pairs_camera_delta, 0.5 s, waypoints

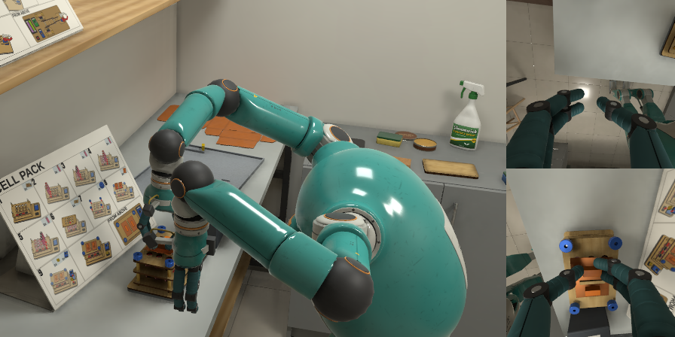R -206 165 1406, -11 90 42, -95 -21 21, 18, tips 0 -18 145, 12 12 145, -12 22 147. L -114 235 1132, -6 91 42, 14 -40 90, 17, tips 0 18 145, 12 -17 146, -12 -17 147. Base. Camera 858, 6 -91 -41

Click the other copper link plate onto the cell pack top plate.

R: position x=-1 y=+16 z=+9 rotation rx=+0.0 ry=-0.2 rz=-0.1 grip=-15 thumb thumb_x=+0 thumb_y=+5 thumb_z=-2 index index_x=+0 index_y=+0 index_z=+0 middle middle_x=+0 middle_y=-10 middle_z=-3 | L: position x=+0 y=+0 z=+0 grip=+1 thumb thumb_x=+0 thumb_y=+0 thumb_z=+0 index index_x=+0 index_y=+0 index_z=+0 middle middle_x=+0 middle_y=+1 middle_z=+0 | base forward=+0 left=+0 turn_left=+0.0
